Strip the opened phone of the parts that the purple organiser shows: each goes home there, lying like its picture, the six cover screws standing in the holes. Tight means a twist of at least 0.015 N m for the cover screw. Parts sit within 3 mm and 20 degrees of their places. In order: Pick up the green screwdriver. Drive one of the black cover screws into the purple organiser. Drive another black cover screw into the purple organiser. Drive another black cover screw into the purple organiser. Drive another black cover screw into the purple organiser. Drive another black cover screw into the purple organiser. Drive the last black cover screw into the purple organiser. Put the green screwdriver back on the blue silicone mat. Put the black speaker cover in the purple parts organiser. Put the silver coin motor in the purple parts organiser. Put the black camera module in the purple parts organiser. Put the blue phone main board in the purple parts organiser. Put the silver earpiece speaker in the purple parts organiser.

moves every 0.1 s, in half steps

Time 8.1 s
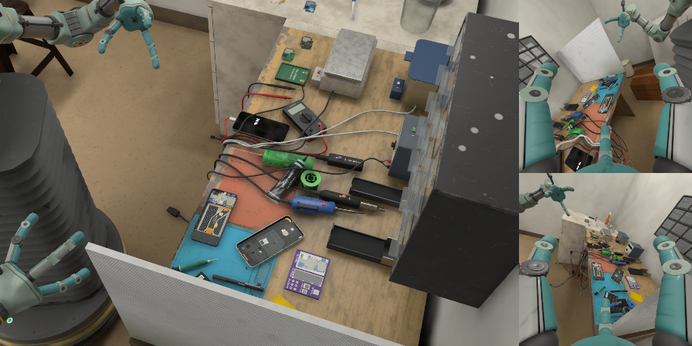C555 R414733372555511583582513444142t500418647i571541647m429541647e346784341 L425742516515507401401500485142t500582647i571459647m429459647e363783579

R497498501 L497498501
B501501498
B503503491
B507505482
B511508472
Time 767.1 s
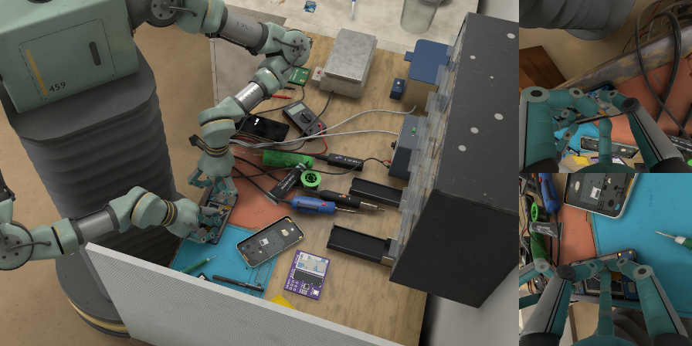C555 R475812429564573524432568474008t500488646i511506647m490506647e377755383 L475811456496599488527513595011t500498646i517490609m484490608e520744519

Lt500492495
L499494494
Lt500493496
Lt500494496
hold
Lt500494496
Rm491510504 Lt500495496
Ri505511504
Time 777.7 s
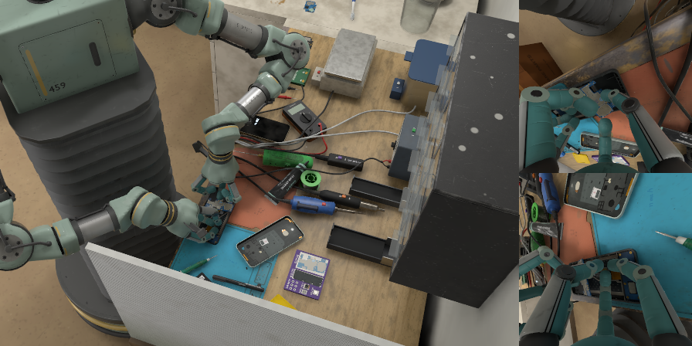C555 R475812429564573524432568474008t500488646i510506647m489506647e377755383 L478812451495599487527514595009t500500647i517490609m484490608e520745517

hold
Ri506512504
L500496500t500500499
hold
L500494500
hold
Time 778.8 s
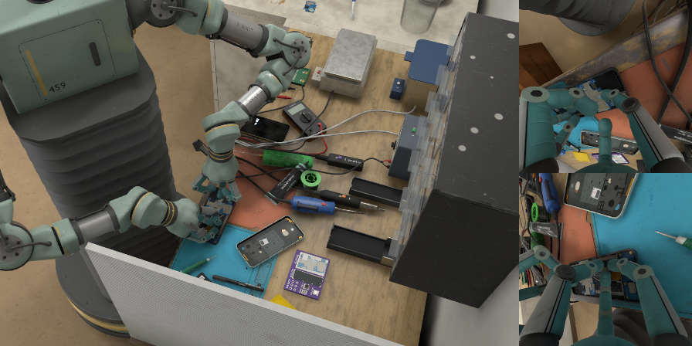C555 R475812429564573524432568474008t500488646i510506647m489506647e377755383 L478811452496599487527514595009t500500647i517490609m484490608e520745517

hold
hold
hold
R494512501 L499492502
R494508501 L497484501500502500500
R494504501m496512503 L497480498503512499500
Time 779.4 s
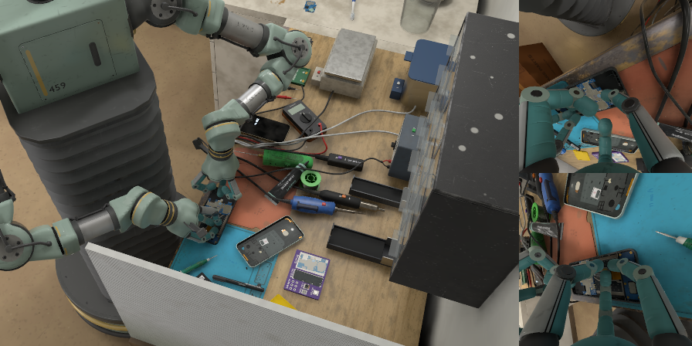C555 R475812429564573524432568474009t500488646i511507647m490507647e377755383 L478809452495599487528514595009t500500647i517490609m484490608e521744517

R494500501 L494478494505524496500
R496496499 L491482492508534495500
R494490498i505509503m496509503 L489484491509538494500
R492478497 L489488491509538494500
R487466494i503505502m498505502 L490488489507540493500
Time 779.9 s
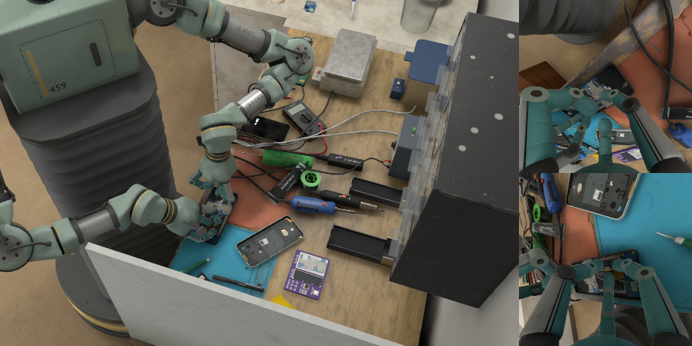C555 R475810429563574524431567474019t500488646i514514650m487515649e377754382 L477806450496600493551508586009t500500647i517490609m484490608e522744510

R477462480i501503500m500503500 L489488491506540494500
R465462465i498495498m502493498e467474467 L489488491508540495500
R456470454i496491497m502490497 L489488491509540494500
R456472454 L491488492509538494500
R467480469i497494498m502495498 L493492493505526496500
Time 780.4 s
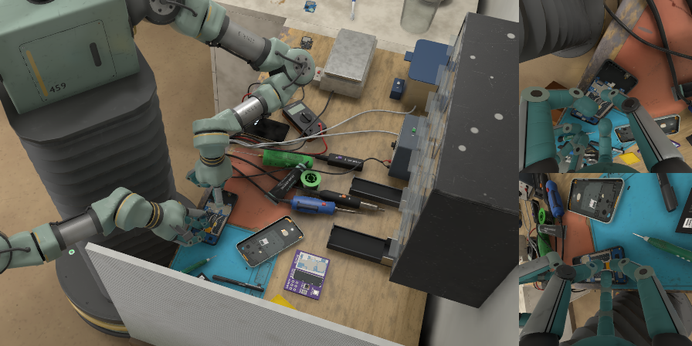C555 R468803421563574524431567474010t500488646i511508647m488507647e370748375 L476804448500600499573501568009t500500647i517490609m484490608e522745502

R481488485m501498499
Rm501499500
hold
R499498502
hold
hold
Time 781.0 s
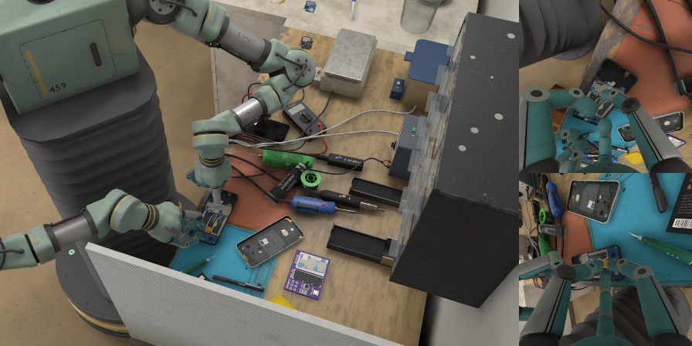C555 R466802420563574524431567474008t500488646i510506647m490506647e368747374 L476804448500600500575500566009t500500647i517490609m484490608e522744501

hold
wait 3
Lt500510503i502499509m497499509
Lt500535508i515491529m484491529
Lt500561505i538478538m462478538
Lt500568498i547473529m454473530
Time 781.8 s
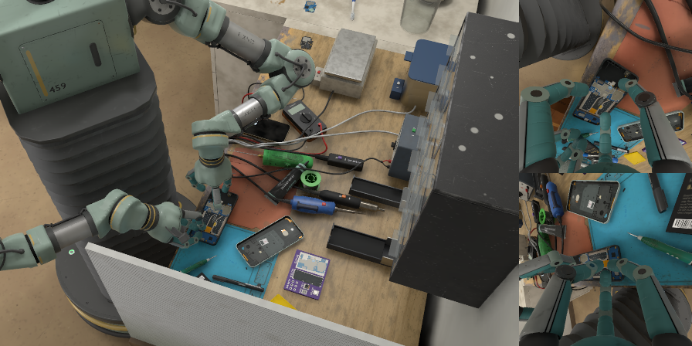C555 R466802420563574524431567474008t500488646i510506647m490506647e368747374 L475804448500600500575500566072t500544655i538478643m462478642e522745501

Lt500550492i541477511m459477512
Lt500527492i523487500m476487500
Lt500510496
Lm497498499
L497496501501502498500t500496500i497502500m503501500
L497498501501512498500t500485500i490506500m511506500
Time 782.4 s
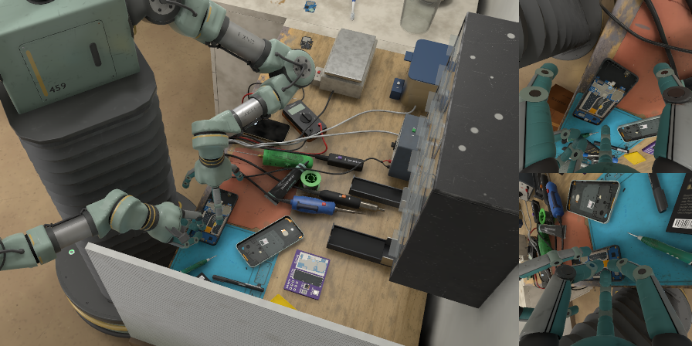C555 R466802420563574524431567474008t500488646i510506647m490506647e368747374 L476804448500600500575500566142t500581647i570460647m430460647e522744501

L500498500500524500500t500487500i490506500
L501500498500534500500t500490499i491505499m509505499
L504498498500538500500t500495499i491505499m509505499
L502498497500540500500t500496500i491505500m510506500
L502498497500540500500t500495500i490506500m511506500
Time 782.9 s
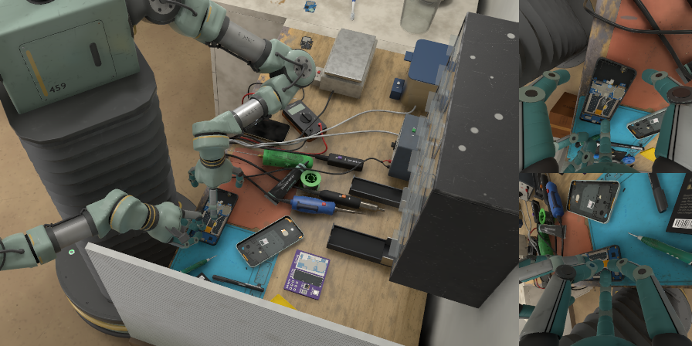C555 R466802420563574524431567474008t500488646i510506647m490506647e368747374 L476804448500600500587500550114t500566646i556468646m444468646e522744500

L502500497500538500500t500494500i489506500m511506500
L504500498498538499500t500492500i490506500m511506500
L504500498499538497500t500492500i490506500m511506499e497504501
L502500497499538497500t500492500i490506496m510506495
L501502496499538497500t500492500i490506492m510506491
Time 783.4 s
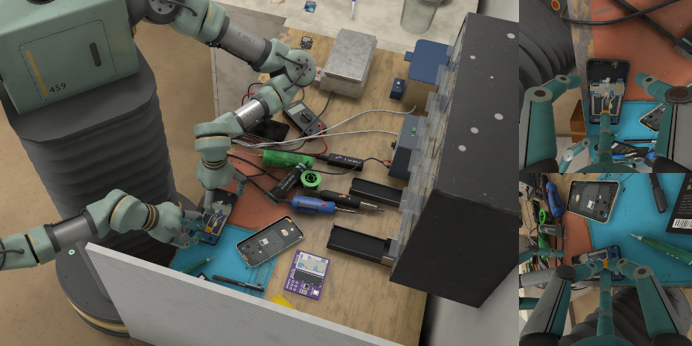C555 R466802420563574524431567474008t500488646i510506647m490506647e368747374 L477805447501600500598499520080t500555647i540477646m462478645e522744500

L501504496501536496500t500491500i489506488m506504493
L502506497500534493500t500490498i495503494m504503494
L503508495500530493500t500488493i496502495m504502495
L502508494498526492500t500488490
L502508494498524492500t500490492i498501499m502501500
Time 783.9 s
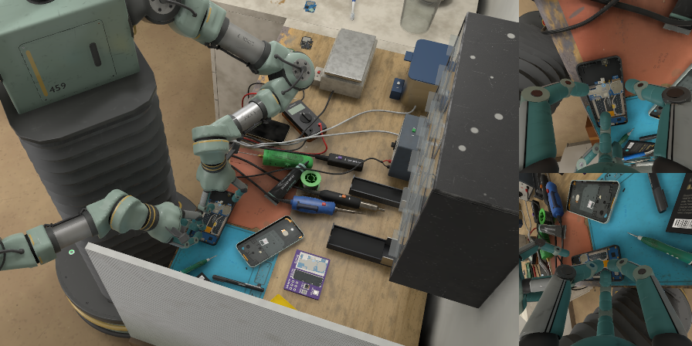C555 R466802420563574524431567474008t500488646i510506647m490506647e368747374 L478807445504600499600495496054t500538641i529483635m471483635e521745499

L502508494499524490500t500492499i492505495m508505496
L502508494499524490500t500501500i500500499m500500499
L502508494499524490500t500500497m499499500
L502508494498524492500m496498500
L502508494498524492500m498499500
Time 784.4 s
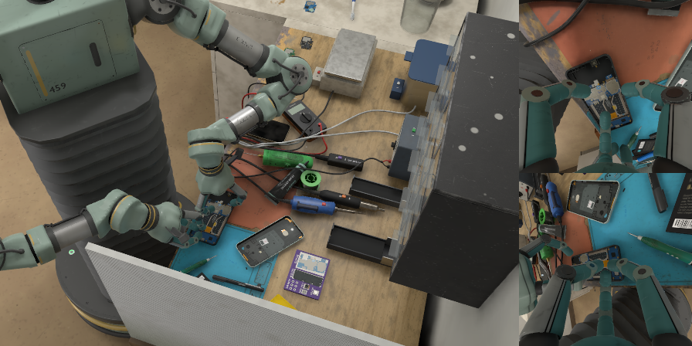C555 R466802420563574524431567474008t500488646i510506647m490506647e368747374 L479809444511599497597489479049t500533635i528484634m472484634e520747497

L502508494500524493500
L499506497499518494500
hold
hold
hold
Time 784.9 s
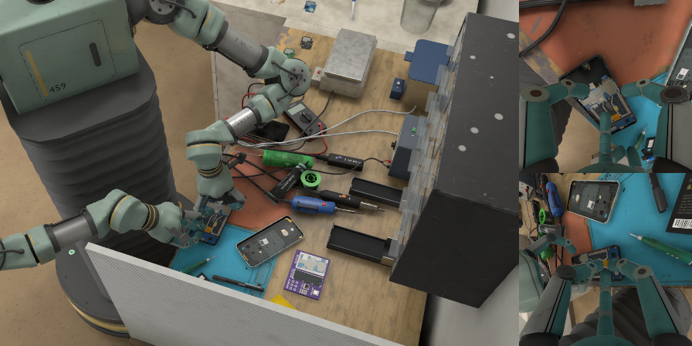C555 R466802420563574524431567474008t500488646i510506647m490506647e368747374 L480810443514599495593485468049t500533634i528484634m472484634e519748497

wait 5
L497506501
L494514501
L494518501
L494516501
L496514502
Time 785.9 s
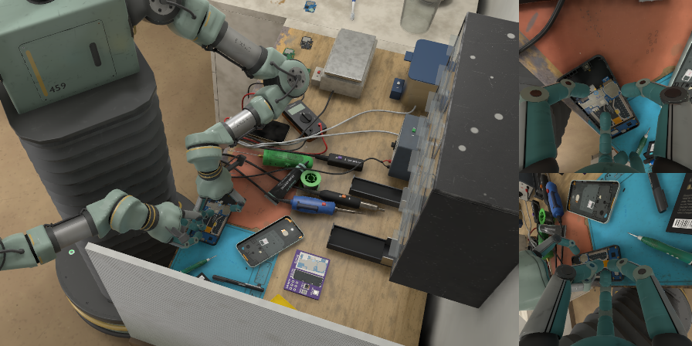C555 R466802420563574524431567474008t500488646i510506647m490506647e368747374 L480813443514599495594485468049t500533634i528484634m472484634e518749498

L496512502
L497510501
L497506501
L498506499
hold
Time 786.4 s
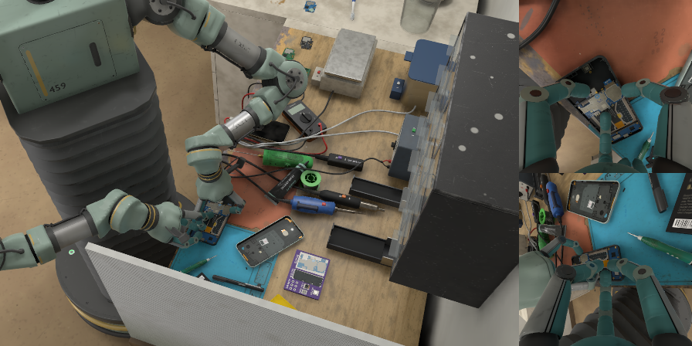C555 R466802420563574524431567474008t500488646i510506647m490506647e368747374 L479815443514599495594485468049t500533634i528484633m472484633e518750498

hold
Lm499499501
hold
Li500499502
Lm499499502
hold
L499504502
Li501498502m498498502
L499504502
hold
Lt500497498i497501500m502501500
Lt500489499i491505500m509505500
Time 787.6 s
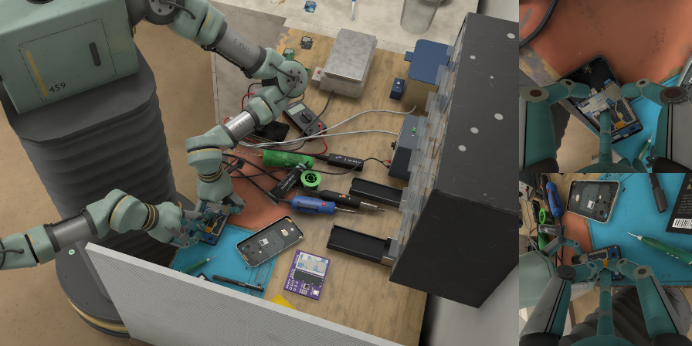C555 R466802420563574524431567474008t500488646i510506647m490506647e368747374 L479816443513599495594486468047t500532633i528484633m473484633e518750498

Lt500498499i497501499m503501499
Lt500497498i494503497m505503497
Lt500498497i491504495m509504495
Lt500496497m509504495
Li491503496
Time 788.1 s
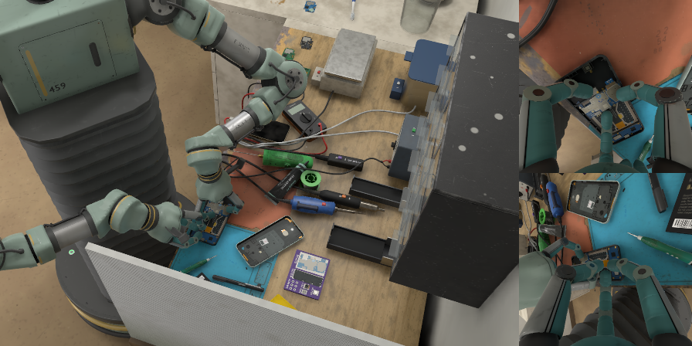C555 R466802420563574524431567474008t500488646i510506647m490506647e368747374 L479816443513599495594486468039t500525631i526488632m474487632e518750498

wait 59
L502498501
L502496501
L502494501
L500492500
L498490499
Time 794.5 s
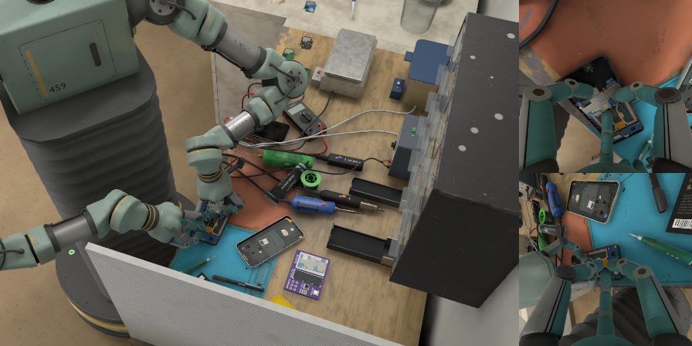C555 R466802420563574524431567474008t500488646i510506647m490506647e368747374 L479816443514599495594485468038t500524630i526488632m474488632e518750498

L498488499
L497486501
L497484501
L497482501
L499480502
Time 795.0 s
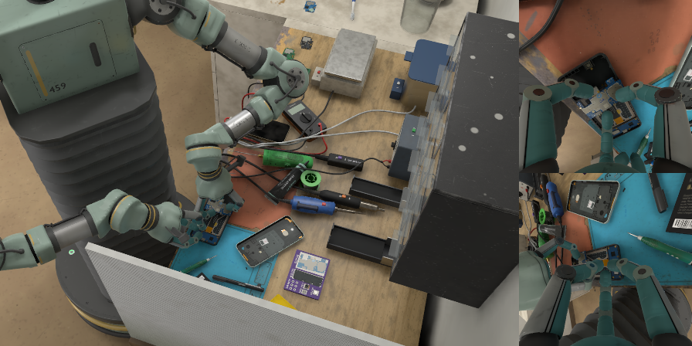C555 R466802420563574524431567474008t500488646i510506647m490506647e368747374 L479813443514599495593485468038t500524630i526489632m474488632e518749498

L499478502
L499476502
L497482501
hold
hold
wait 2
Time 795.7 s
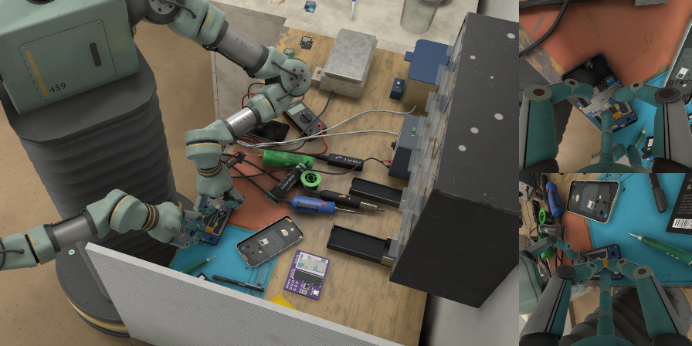C555 R466802420563574524431567474008t500488646i510506647m490506647e368747374 L479810443514599495594485468038t500524630i526489632m474488632e520748497

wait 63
L509484497e504494501
L525472490
L545464479
L557468470
L570478455502498501500
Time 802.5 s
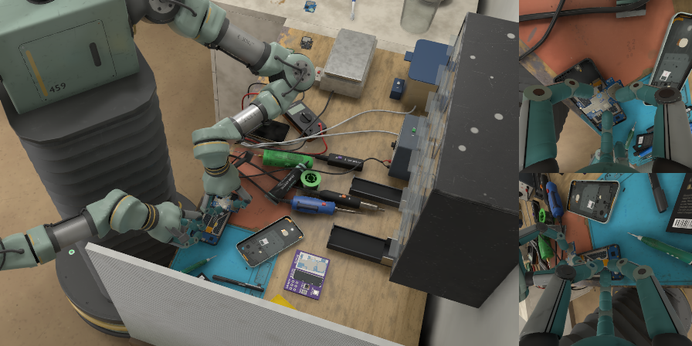C555 R466802420563574524431567474008t500488646i510506647m490506647e368747374 L486806440514599495593485468038t500524630i526489632m474488632e522744497

L579488444
L587494435502498504500
L588496433501498503500
L588496433499498504500
L587496432
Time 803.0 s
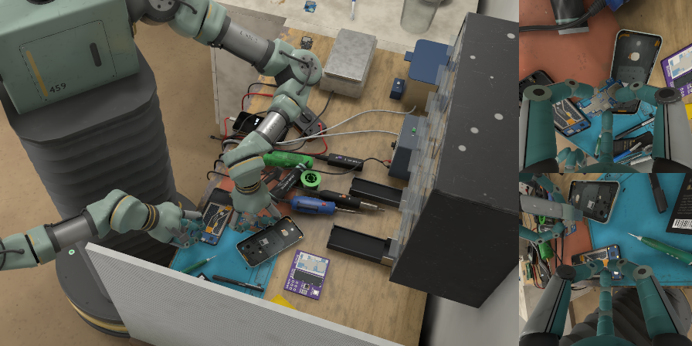C555 R466802420563574524431567474008t500488646i510506647m490506647e368747374 L504804427511599497594488469038t500524630i526489632m474488632e525739493

L588496433501498503500e496498462
L588496433
L586496434501498503500
L585496436499498502500
L578502446499498502500
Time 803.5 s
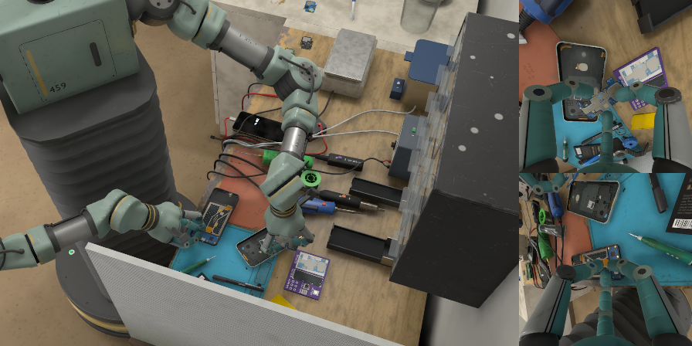C555 R466802420563574524431567474008t500488646i510506647m490506647e368747374 L523805413509600497595491470038t500524630i526489632m474488632e524738484

L570510458
L558518473
L549522479
L542524487
L534526488
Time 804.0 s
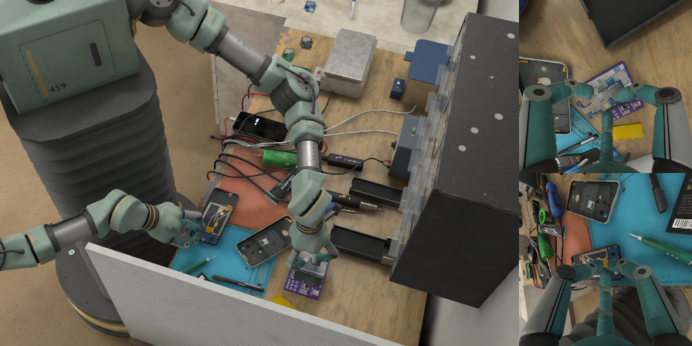C555 R466802420563574524431567474008t500488646i510506647m490506647e368747374 L536809406508600497595491471038t500524630i526489632m474488632e522739477

L520522494
L508520498
L500512500
hold
hold
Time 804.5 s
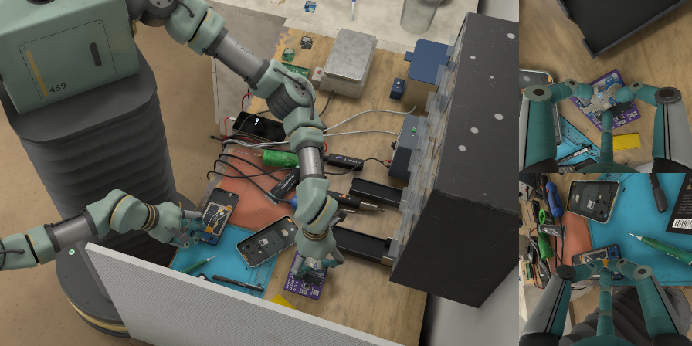C555 R466802420563574524431567474008t500488646i510506647m490506647e368747374 L539813405508600497595491471038t500524630i526489632m474488632e520740475

hold
hold
hold
hold
L496494502
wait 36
L497502501
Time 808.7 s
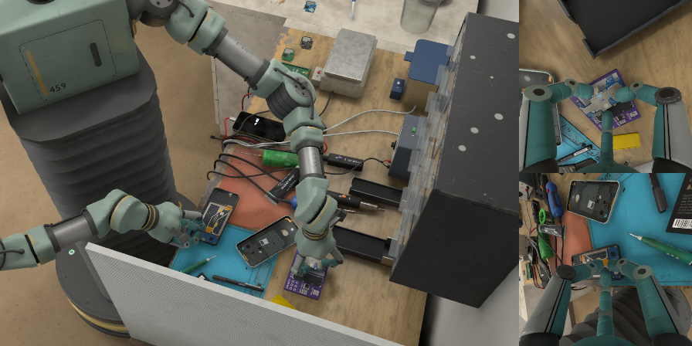C555 R466802420563574524431567474008t500488646i510506647m490506647e368747374 L539813405509600497595491471038t500524630i526489632m474488632e520740475

L499506502
L497508501
L499506502
L497504501
L497504501
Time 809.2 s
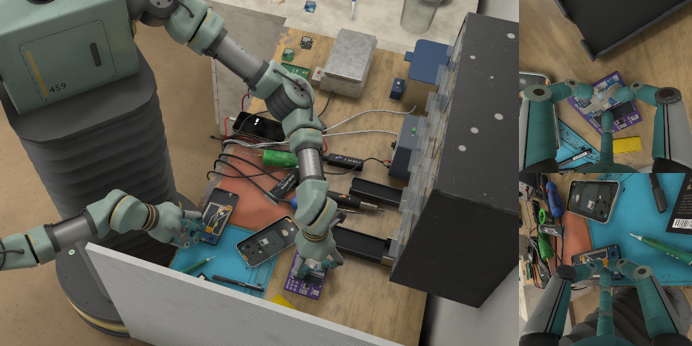C555 R466802420563574524431567474008t500488646i510506647m490506647e368747374 L539815405509600497595491471038t500524630i526489632m474488632e520741474

hold
L497500501
L497498501
hold
hold
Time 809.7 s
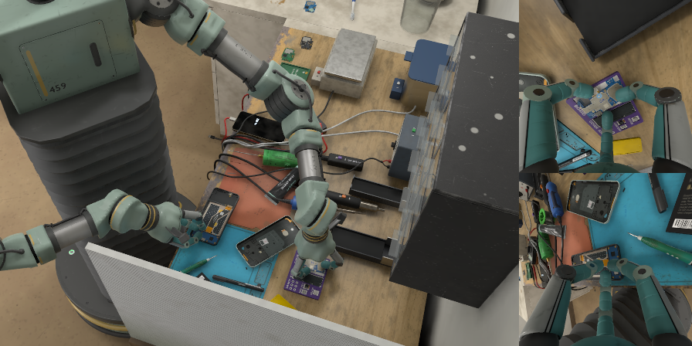C555 R466802420563574524431567474008t500488646i510506647m490506647e368747374 L539816405509600497595491471038t500524630i526489632m474488632e519741474

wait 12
Lt500502500i493501497m507501497
Lt500504501i497499499m503499499
Lt500507503i500497501m500497501
Li501496501m499496501
Li501496501m499496501
hold
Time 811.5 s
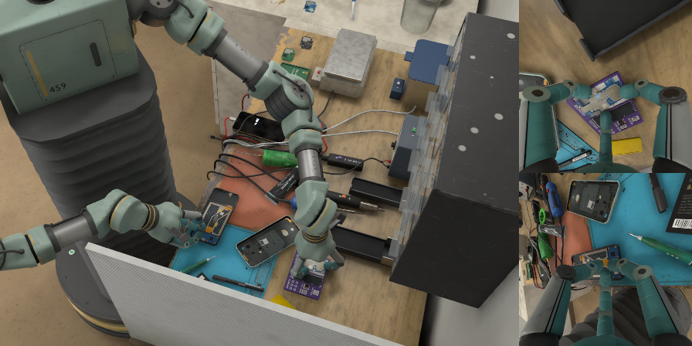C555 R466802420563574524431567474008t500488646i510506647m490506647e368747374 L539816405509600497595491471044t500530633i526486632m474485632e519741474

Lm500499500
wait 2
L497494501
L497490501
L497486501
L497482501
L497478501
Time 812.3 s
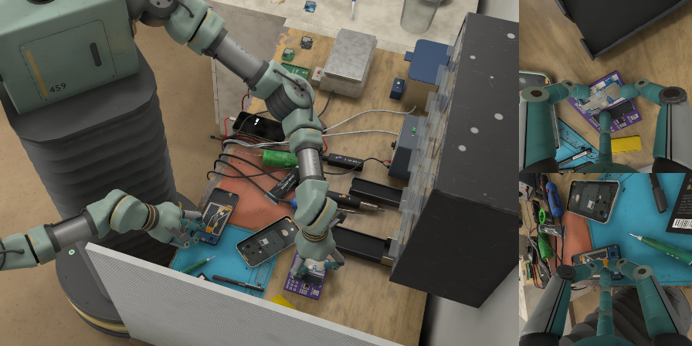C555 R466802420563574524431567474008t500488646i510506647m490506647e368747374 L539814405509600497595491471046t500531633i527484633m473484633e520741474

L497474501
L498470503
L498468503
L498474503
hold
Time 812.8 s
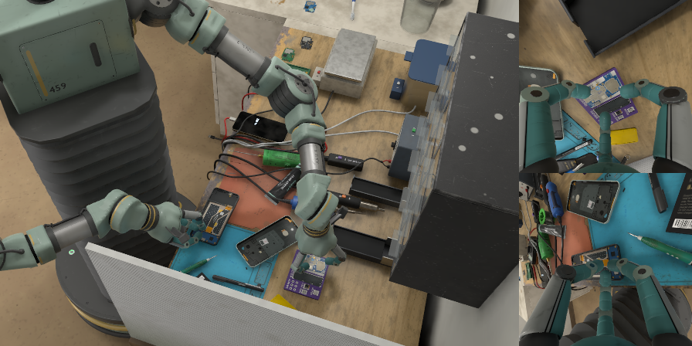C555 R466802420563574524431567474008t500488646i510506647m490506647e368747374 L539809405509600497595491471046t500531633i527484633m473484633e522738476

hold
hold
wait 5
L493494503500474500500t500498500i497502500m503502500
L490492505497448501500t500496500i496503500m504503500
L487490506494428501500t500497500i496503500m504503500
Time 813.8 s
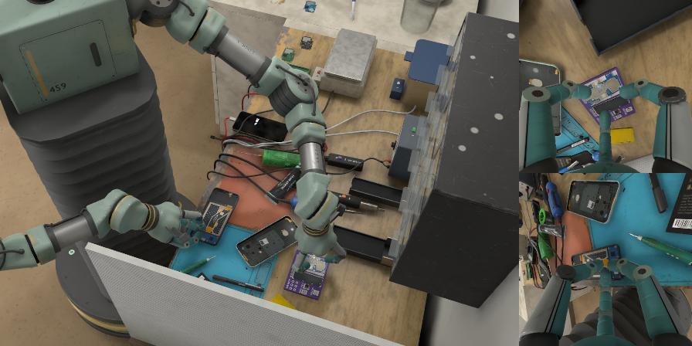C555 R466802420563574524431567474008t500488646i510506647m490506647e368747374 L539808405509600498598491482042t500529633i525485633m475485633e522738475

L486490507493422500500i500501500m500501500
L486492507494422498500t500495498i495503498m505503498
L486494507496420499500t500497500i498501500m502501500
L486496507496422499500t500495498i493504497m507504497
L486496507494420501500t500500501i500500501m500500501
